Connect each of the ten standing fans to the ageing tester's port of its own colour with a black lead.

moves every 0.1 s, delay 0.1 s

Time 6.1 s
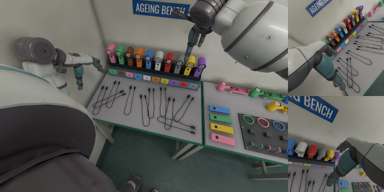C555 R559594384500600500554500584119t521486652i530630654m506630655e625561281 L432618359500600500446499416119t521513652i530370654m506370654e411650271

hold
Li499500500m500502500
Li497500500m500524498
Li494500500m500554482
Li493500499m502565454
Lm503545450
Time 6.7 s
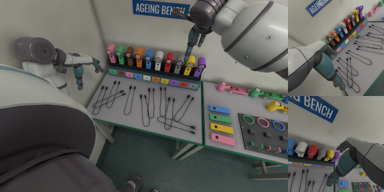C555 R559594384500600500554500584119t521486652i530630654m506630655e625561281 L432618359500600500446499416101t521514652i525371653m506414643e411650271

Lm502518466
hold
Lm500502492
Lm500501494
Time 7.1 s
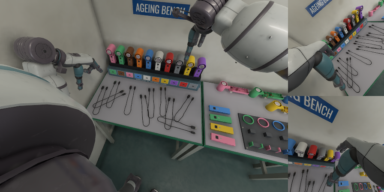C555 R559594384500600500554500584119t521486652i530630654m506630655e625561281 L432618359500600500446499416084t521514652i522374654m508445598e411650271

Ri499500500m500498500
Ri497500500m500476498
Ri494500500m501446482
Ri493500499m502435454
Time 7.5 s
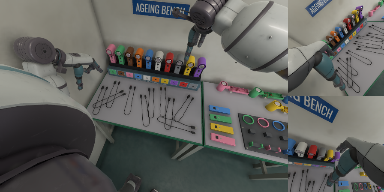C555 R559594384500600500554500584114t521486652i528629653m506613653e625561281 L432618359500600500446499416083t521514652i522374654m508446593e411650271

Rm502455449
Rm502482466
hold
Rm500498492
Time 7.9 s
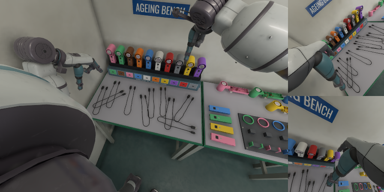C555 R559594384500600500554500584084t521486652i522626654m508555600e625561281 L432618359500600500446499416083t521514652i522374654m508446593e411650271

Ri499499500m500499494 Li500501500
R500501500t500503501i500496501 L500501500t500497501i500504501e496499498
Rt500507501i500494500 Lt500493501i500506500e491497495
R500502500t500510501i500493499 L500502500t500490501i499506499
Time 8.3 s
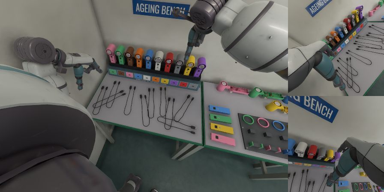C555 R559594384500600500554500584079t522488652i522620656m508554593e625562281 L432618359500600500446499416079t522512652i522381656m508446593e409649270

Rt500510501i500493499 Lt500490501i500507499
Rt500510500i500492499 Lt500490500i500508499
Rt500510500i500491500 Lt500490500i500509500
Rt500510499i500490495 Lt500490500i500510500
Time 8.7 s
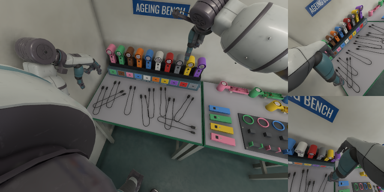C555 R559594384500600500554500584060t522502654i522610655m508554593e625562281 L432619359500600499446499416060t522498654i522391655m508446593e408649270

Rt500509499i501490490 Lt500490500i500510500
Rt500509493i502491485 Lt500490500i500510500 B500498503
Rt501511486i502492486 Lt500490500i500510500 B500494509
Rt502510483i502492491 Lt500490500i501511500 B500490516
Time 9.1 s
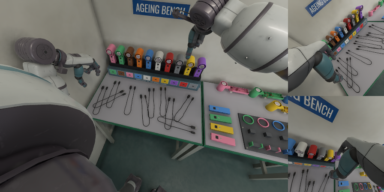C556 R559594384500600500554500584039t522515649i523595641m508554593e626562281 L433619359500600499446499416041t522486654i522403655m508446593e409649269

Rt502506487i502491497 L501499499t500491500i501511500 B500486523
Rt501506494 Lt500490500i501511500 B500481529
Rt500508498i500495500 Lt500490500i500505500 B500477536
Rt500510499i500495500 Lt500490500i500504500 B501474541
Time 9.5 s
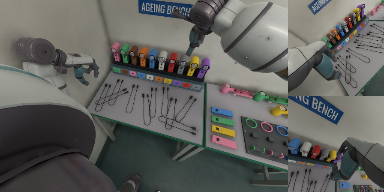C556 R559594384500600500554500584024t524526634i526585635m508554593e626562282 L432619359500600499446499416022t521474654i523417655m508446593e409649267

Lt500496499i501507499m500500499 B501471547
Rt500502500 Lt501482495i503521494m500500497 B501468551
Rt500501500 Lt500498500i500499500m500499500 B501465555
Rt500501500 Lt500497500i500501500m500499500 B502463558
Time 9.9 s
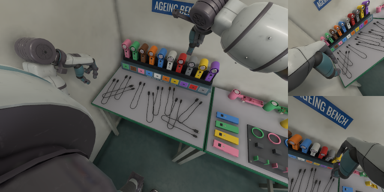C556 R559594384500600500554500584013t524534633i526581635m508554593e625562281 L432619359500600500446500416006t522463652i524427653m508446592e409649269

Rt500500499i500498499 Lt499506502i498489503m500500502 B502461561
Rt501503499i501495498m500500497 B502460563
Rt500501500i500501500m500501500 B502460565
Ri500502501m500500501 B502460565
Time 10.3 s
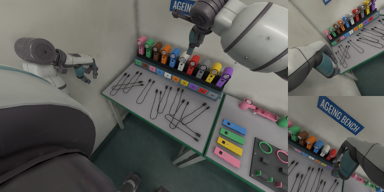C555 R559594384500600500554500584010t524535632i526578634m508554591e626562283 L432618360500600500446500416010t521464653i523421655m508446593e409649266

B502460565
B502460564
B502461562
B502462559
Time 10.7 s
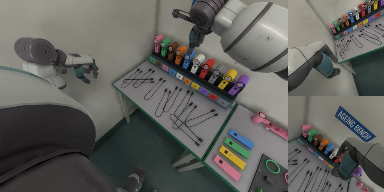C555 R559594384500600500554500584011t524535633i526580635m508554593e626562283 L432618360500600500446500416011t521464653i523420655m508446593e409649267

B501464556
B501467553
B501470548
B501473543
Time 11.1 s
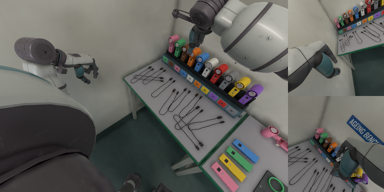C555 R559594384500600500554500584011t524535633i526580635m508554593e625562281 L432618360500600500446500416011t521464653i523420655m508446593e408649270

B501476537
B500480532
B500484525
B500489519
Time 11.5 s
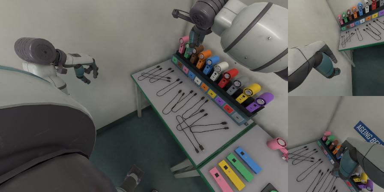C555 R559594384500600500554500584011t524535633i526580635m508554593e625562282 L432618360500600500446500416011t521464653i523420655m508446593e408649269

B500493512
hold
hold
hold
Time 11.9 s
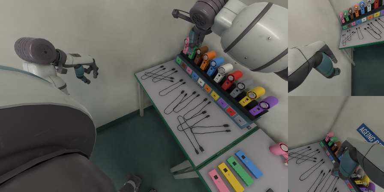C555 R559594384500600500554500584011t524535633i526580635m508554593e625562281 L432618360500600500446500416011t521464653i523420655m508446593e408649270

hold
hold
R497511501501494500500 L508507503499501499500e493498495
R492524504501488500500 L516516508498501497500e484495489
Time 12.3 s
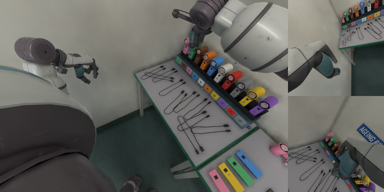C555 R559594384500600500553500585011t524535633i526580635m508554593e626562280 L433619360500600500446500416011t521464653i523420655m508446593e408649269

R488539506501481500500 L525526512497502495500e472490485
R485547508502477500500 L531532516496503493500e468487486
R483556508503473500500 L536538518496503492500e486494493
R482560509503471501500 L540541520496503491500e511505499
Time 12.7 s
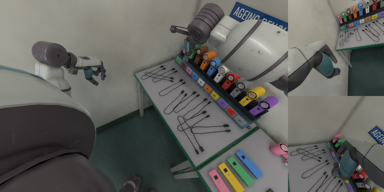C555 R553610387500600501528498596011t524535633i526580635m508554593e626571276 L443629365506600494444498417011t521464653i523420655m508446593e398645265

R482565509503470501500 L543544520495504491500e527512503
R483565509503471501500 L545543521495504491500e530512506
R483566508503472501500 L543543521496504491500e530512507
R483567507503474501500 L540542520496503492500e529511507
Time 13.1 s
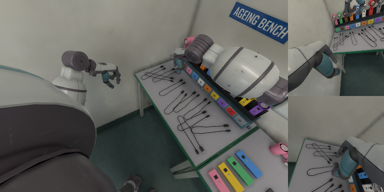C555 R546636391499600504488496599011t524535633i526580635m508554593e624581274 L461647373517597486439499421011t521464653i523420655m508446593e408650269

R485565507503477501500 L535536517497503493500
R487560507503480501500 L529528514498502494500
R491555505502485501500e486517505 L521522509498501495500
R494546503502490501500e488514504 L514514506499501497500
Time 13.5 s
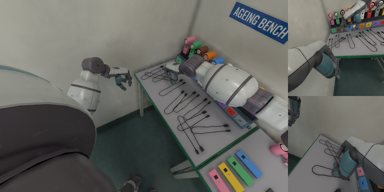C556 R540662393497600507458493590011t524535633i526580635m508554593e619589275 L474660379525595480436501423011t521464653i523420655m508446593e417652271

R497531502501495501500 L508506504500501498500
R498521500
R499512499500499500500
R499505499 L499500499
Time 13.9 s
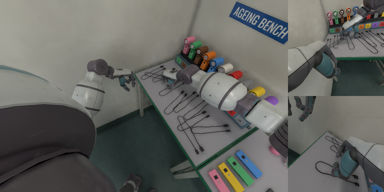C555 R539674394496600507452492587011t524535633i526580635m508554593e616593276 L477663380528594479435502424011t521464653i523420655m508446593e418652272

hold
hold
hold
R499515498
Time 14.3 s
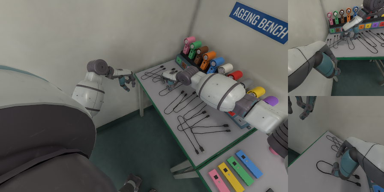C555 R539674394496600507452492587011t524535633i526580635m508554593e616593276 L477663380528594479436502424011t521464653i523420655m508446593e418652272

R498528496
R498531496
R500519499
R501510501
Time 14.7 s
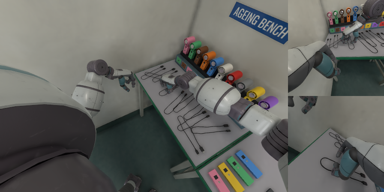C555 R538683393496600507452492587011t524535633i526580635m508554593e613598275 L477663380528594479436502424011t521464653i523420655m508446593e418652272

R500509499
R499505500
hold
Rt500501501i500498500
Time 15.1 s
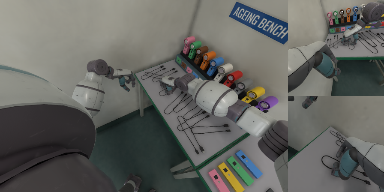C555 R538686393496600507452492587011t524535633i526580635m508554593e612599275 L477663380528594479436502424011t521464653i523420655m508446593e418652272

Rt500505501i500495500
Ri500495500
Rt500504500i500495500
Ri500495500
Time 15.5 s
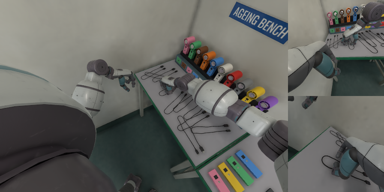C555 R538686393496600507452492587006t524539633i526576636m508554593e612599275 L477663380528594479436502424011t521464653i523420655m508446593e418652272

Rt501503500i501495500
Ri501495500
Rt500504500i501495500
Rt500504500i500495500
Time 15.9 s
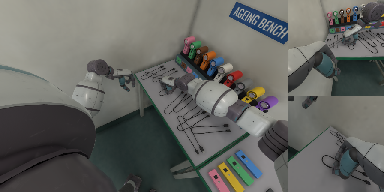C555 R538686393496600507452492587001t524541633i527570636m508554593e612599275 L477663380528594479436502424011t521464653i523420655m508446593e418652272

Rt500505500i500495499
Rt500505500i501495499
Rt500505500i501495499
Rt500504500
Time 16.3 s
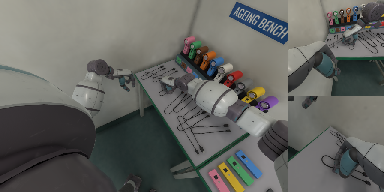C555 R538686393496600507452492587000t524546633i528564635m508554593e612599275 L477663380528594479436502424011t521464653i523420655m508446593e418652272

Rt500505500
hold
Rt500502498i500498498
Rt501506497i501494496m500500497
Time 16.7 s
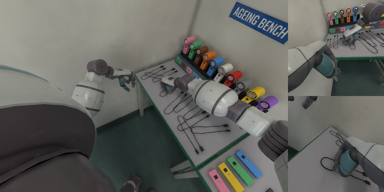C555 R538686393496600507452492587000t524547634i528564635m508554593e612599275 L477663380528594479436502424011t521464653i523420655m508446593e418652272

Rt502509495i502490494m500499496
Rt501511495i502490494m500499496
Rm500500496
Rt501511495m500500496
Rm500500496
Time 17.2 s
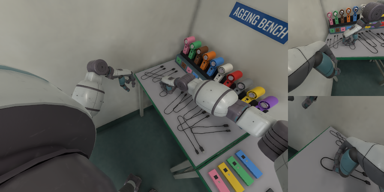C555 R538686393496600507452492587000t525548634i530563635m509554587e612599275 L477663380528594479436502424011t521464653i523420655m508446593e418652272

Rm500500496
Rm500500496
R500500500m500500496
R500498500m500501497
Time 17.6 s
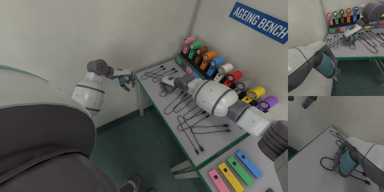C555 R538686393496600507452492587000t525548634i530563635m509554582e612599275 L477663380528594479436502424011t521464653i523420655m508446593e418652272

R499497500t500509495i500491494m500501499
Rt500502497i499500497m500500504
R500499500t500493499i498511499m500500507
Rt500488500i498517500m500500506
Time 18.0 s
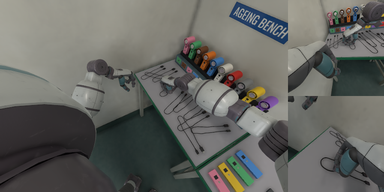C555 R538685393496600507452492587000t524548633i528565634m509554583e612598275 L477663380528594479436502424011t521464653i523420655m508446593e418652272

hold
Rm500500507
Rm500500506
hold
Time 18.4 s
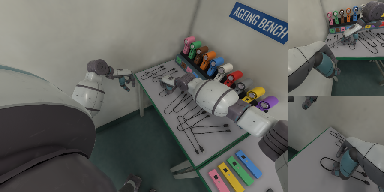C555 R538685393496600507452492587011t524536633i526581635m509554591e612598275 L477663380528594479436502424011t521464653i523420655m508446593e418652272

R500502500
R500506500e499500501
R500508500t500504500i500497500e498501501
Rt500506500i500495500e499501501
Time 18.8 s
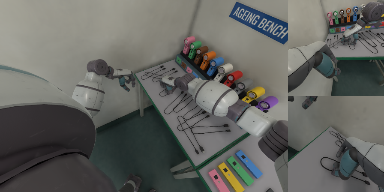C555 R538686393496600507452491587011t524536633i526581635m509554593e612598275 L477663380528594479436502424011t521464653i523420655m508446593e418652272

Rt500505500
Rt500502500i500495500
Ri501495500
Rt501502501i501495500
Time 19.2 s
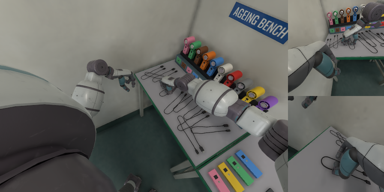C555 R538686393496600507452492587005t524539632i527575635m509554593e612598275 L477663380528594479436502424011t521464653i523420655m508446593e418652272

Ri501495500
Rt500504501i500495500
Ri500495500
Rt500504501i500495500
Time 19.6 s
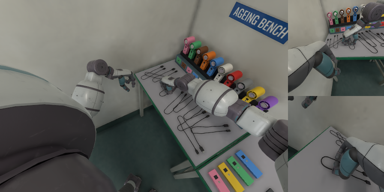C555 R538686393496600507452492587000t524541633i527568635m509554593e612598275 L477663380528594479436502424011t521464653i523420655m508446593e418652272

Rt501504501i501495500
Rt501504500i501496499
Rt500504500i500497499
Rt500504500
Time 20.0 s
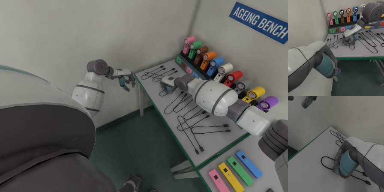C555 R538686393496600507452492587000t524545633i528563635m509554593e612598275 L477663380528594479436502424011t521464653i523420655m508446593e418652272

Rt500504501i500498500
Rt500504501
Rt500505500
Rt501503499i501497498m500500499
Rt501506497i501493496m500500496
Rt501510495i502490494
Ri502490494m500500496
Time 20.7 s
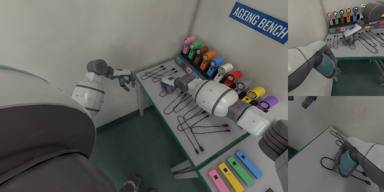C555 R538686393496600507452491587000t524547633i528563635m509554590e612598275 L477663380528594479436502424011t521464653i523420655m508446593e418652272

Rm500500496
Rt501510495m500500496
Rm500500496
Rm500500496
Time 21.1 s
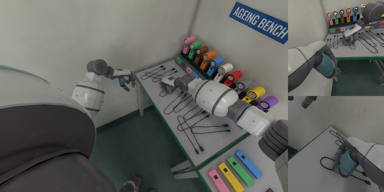C555 R538686393496600507452491587000t525547633i530563635m509554585e612598275 L477663380528594479436502424011t521464653i523420655m508446593e418652272

R499503500m500500496
R499499500m500500496
R499494500m500501497
R499487500
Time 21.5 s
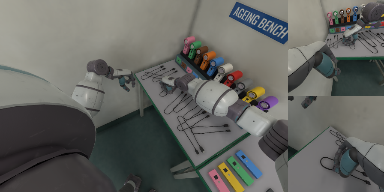C555 R538685393496600507452492587000t525547633i530563635m509554580e612598275 L477663380528594479436502424011t521464653i523420655m508446593e418652272

R500479500m500501499
R500472499500501501500
R501464500500505504500e513488495
R501455500500511509500e515493489
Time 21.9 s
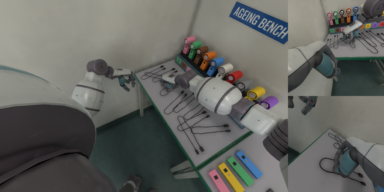C555 R538676393495600508453491588000t525547633i530563635m509556579e616594274 L477662380528594479436502424011t521464653i523420655m508446593e418652272

R502451499500518513500e515502482
R503454498500523517500
R502460498500526520500 L503500501500499500500
R502466499500528521500 L511499507500498500500
